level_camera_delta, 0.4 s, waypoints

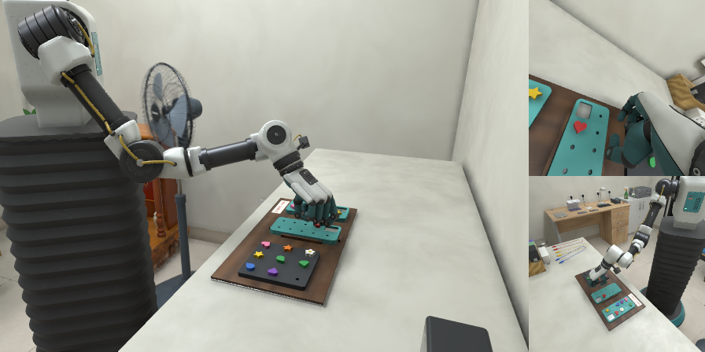R 116 399 787, 0 100 0, 80 0 -60, 13, tips 17 27 106, 17 66 107, 6 44 73, -10 40 65, -21 39 58. Base. Camera 452, 0 33 94, 100 0 0

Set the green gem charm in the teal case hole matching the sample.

R485501440500428500499t500501500i500499500r500500500l499500500 B500500501
